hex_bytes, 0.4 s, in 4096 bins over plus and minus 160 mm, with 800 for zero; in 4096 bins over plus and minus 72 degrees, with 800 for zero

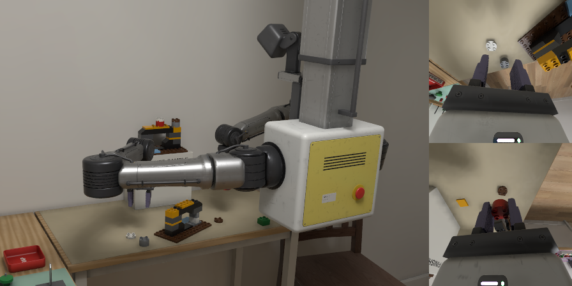R 72 601 1817, 1 100 0, 70 -1 -72, 30. L -210 618 1644, 0 100 0, 100 0 -2, 43. Base. Camera 734, 1 24 97, 100 -5 0

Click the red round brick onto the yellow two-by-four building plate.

2CE78B80B7FB7FA769FFF6BE5F7A1A8037FC7128A1800800800
